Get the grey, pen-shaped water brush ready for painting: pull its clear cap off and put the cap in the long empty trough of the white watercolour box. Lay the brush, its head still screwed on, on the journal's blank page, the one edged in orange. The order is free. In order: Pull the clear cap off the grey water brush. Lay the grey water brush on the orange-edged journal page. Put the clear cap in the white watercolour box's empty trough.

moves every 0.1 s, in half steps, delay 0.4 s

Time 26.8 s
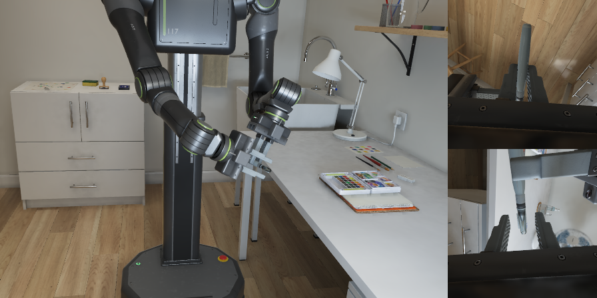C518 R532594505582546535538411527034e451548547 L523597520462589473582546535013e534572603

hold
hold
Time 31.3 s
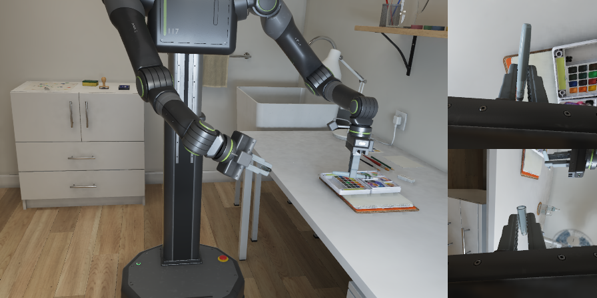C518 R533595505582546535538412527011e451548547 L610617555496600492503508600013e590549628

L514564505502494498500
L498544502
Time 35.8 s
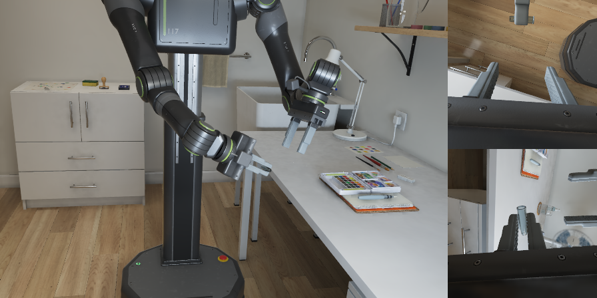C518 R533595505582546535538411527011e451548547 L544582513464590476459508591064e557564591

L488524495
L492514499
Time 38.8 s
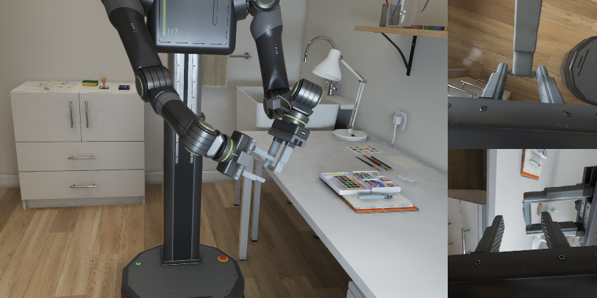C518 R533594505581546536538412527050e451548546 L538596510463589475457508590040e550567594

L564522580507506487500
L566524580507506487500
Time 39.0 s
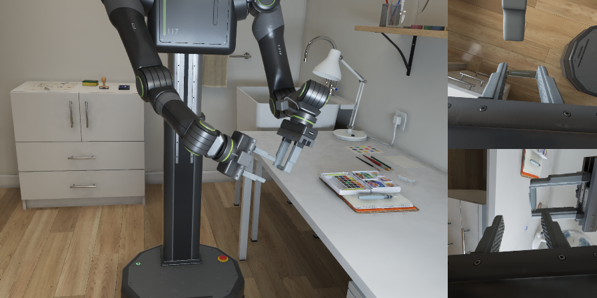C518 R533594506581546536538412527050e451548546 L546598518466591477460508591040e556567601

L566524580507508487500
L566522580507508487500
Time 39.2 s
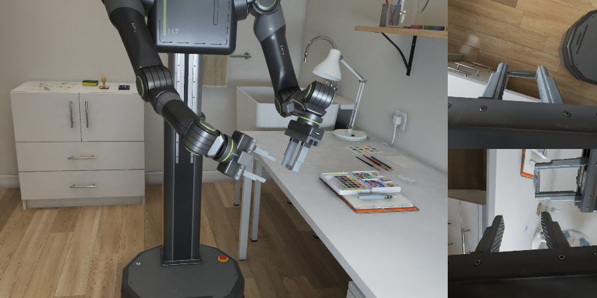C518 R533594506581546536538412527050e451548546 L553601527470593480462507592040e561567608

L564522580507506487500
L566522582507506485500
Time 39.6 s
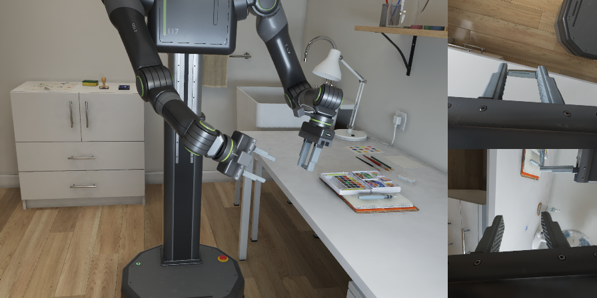C518 R533594506581546536538412527050e451548546 L568606544478597487468505595040e572563624

L564522580507506487500
L566522580507506487500
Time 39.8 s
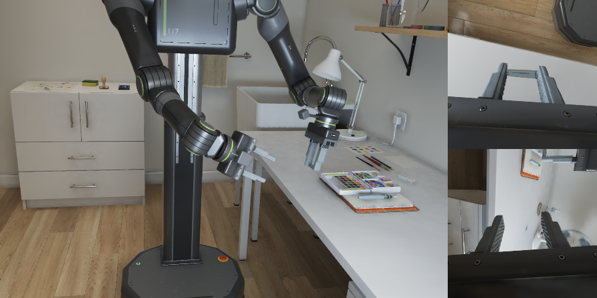C518 R533594506581546536538412527050e451548546 L575609553482598490470504595040e576559632

L566524578507506487500
L564528578507506487500
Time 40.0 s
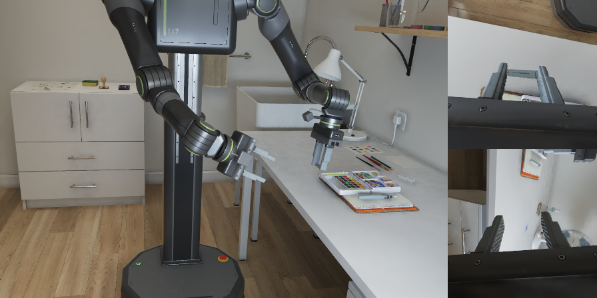C518 R533594506581546536538412527050e451548546 L582612562487599492473504596040e580555639

L555544566505504488500
L539568547503504492500
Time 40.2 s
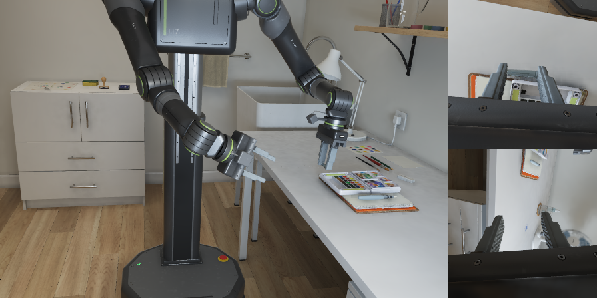C518 R533594506581546536538412527050e451548546 L590614571491600496475502597040e583550645

L520574529502502496500
L507560512
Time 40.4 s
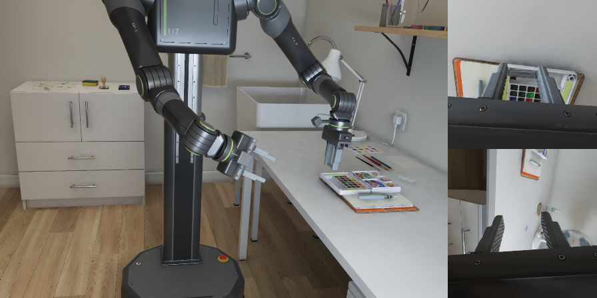C518 R533594506581546536538412527050e451548546 L597618580496600498478500597040e586546651

L500538502500500498500
L498518500
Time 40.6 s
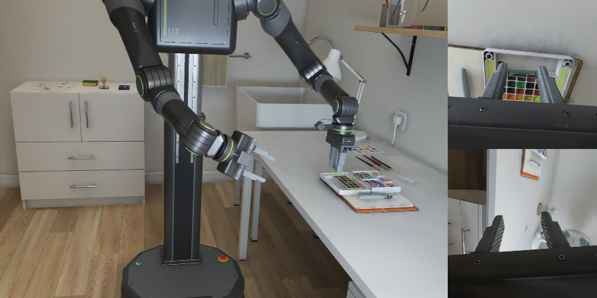C518 R533594506581546536538412527050e451548546 L602625585499600500479500598040e584547652

L496506502500500498512
hold
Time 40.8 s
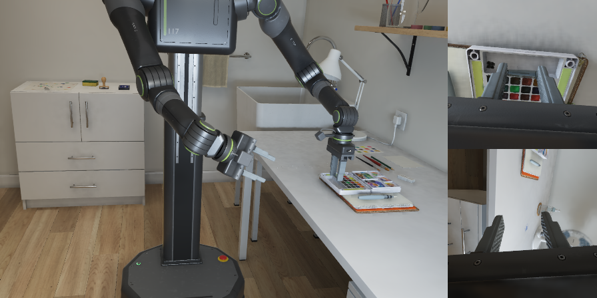C518 R533594506581546536538412527050e451548546 L603632587499600500479500598040e581550651

L498498502500500500500
hold
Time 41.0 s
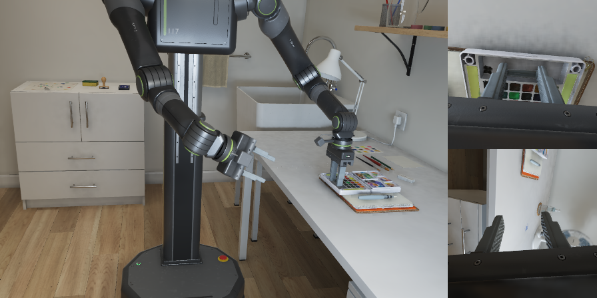C518 R533594505581546536538412527050e451548546 L603635586500600500479500598040e579552650

hold
hold
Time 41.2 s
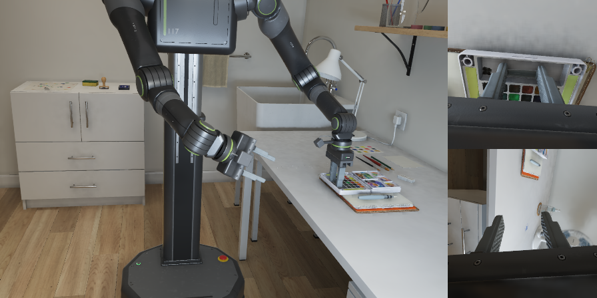C518 R533594506581546536538412527050e451548546 L603635587500600500479500598041e579552650

hold
hold
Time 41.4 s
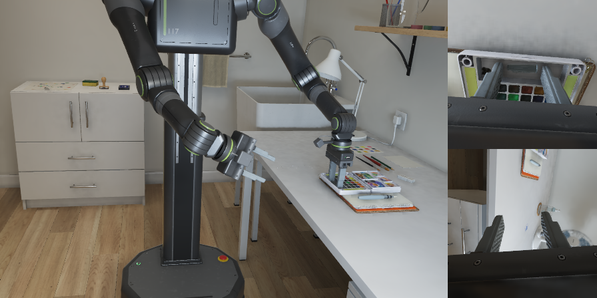C518 R533594506581546536538412527050e451548546 L603635587500600500479500598052e579552650

L498486502
L498468502
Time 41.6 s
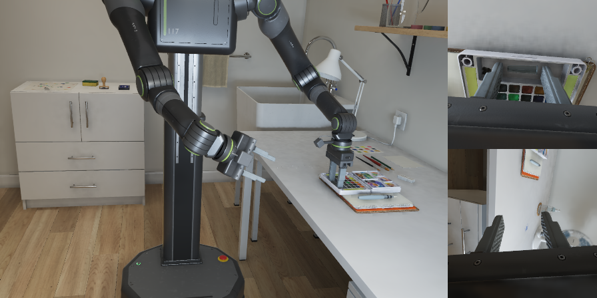C518 R533594506581546536538412527050e451548546 L603635587500600500479500598052e579552650

L498444502
L496426502
L498418500
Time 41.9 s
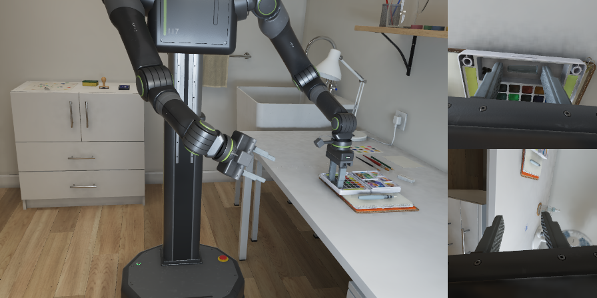C518 R533594506581546536538412527050e451548546 L603634587500600500479500598052e580551650

L498420500
L498440502
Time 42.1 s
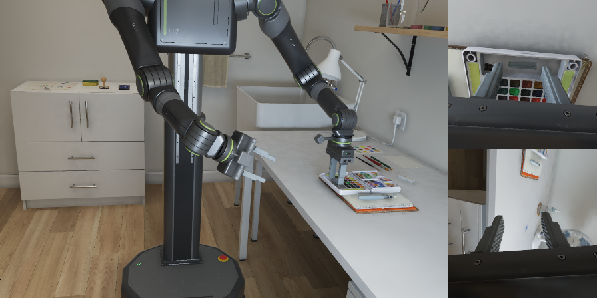C518 R533594506581546536538412527050e451548546 L603630587500600500479500598052e581550651

L498462502
L496480502
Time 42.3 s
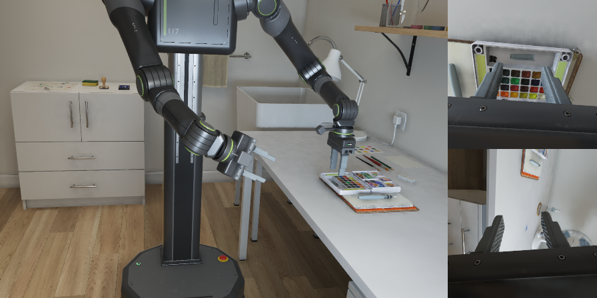C518 R533594506581546536538412527050e451548546 L603619587500600500479500598052e587542655

hold
hold
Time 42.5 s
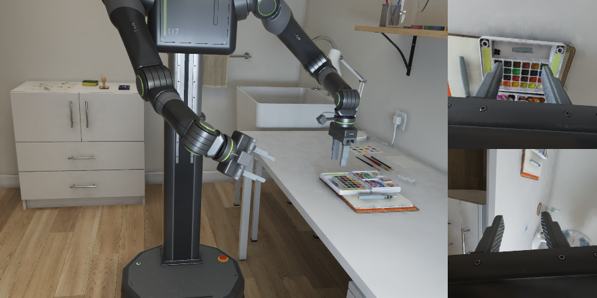C518 R533594506581546536538412527050e451548546 L603612587500600500479500598052e591537656

hold
hold
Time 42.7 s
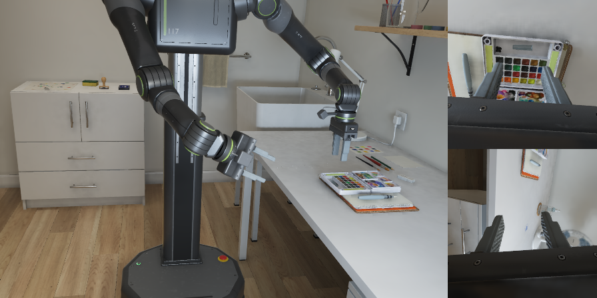C518 R533594506581546536538412527050e451548546 L603610587500600500479500598052e593535656

L498498500
hold
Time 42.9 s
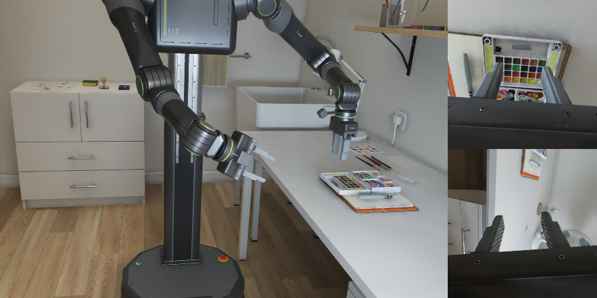C518 R533594506581546536538412527050e451548546 L603610587500600500479500598052e593535656

hold
hold
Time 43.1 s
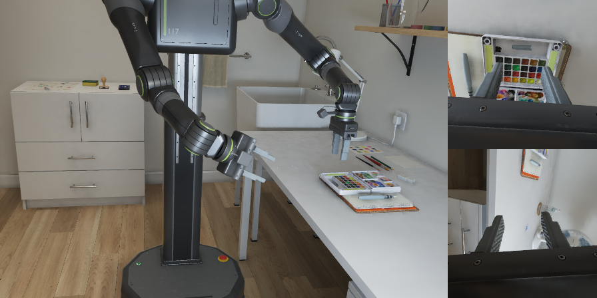C518 R533594506581546536538412527050e451548546 L603610587500600500479500598052e593535656

hold
hold
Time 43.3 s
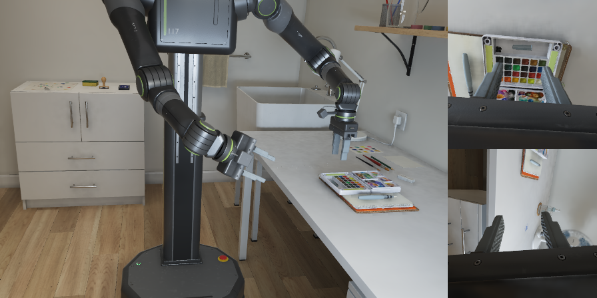C518 R533594506581546536538412527050e451548546 L603610587500600500479500598052e593535656

hold
hold
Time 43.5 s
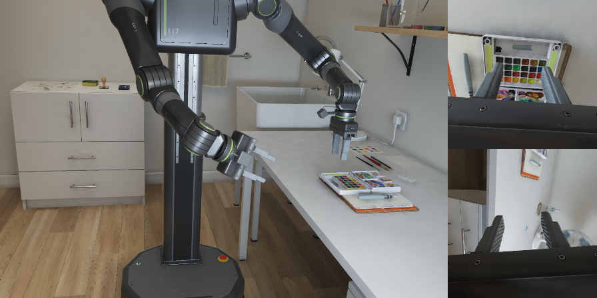C518 R533594506581546536538412527050e451548546 L603610587500600500479500598052e593535656

done
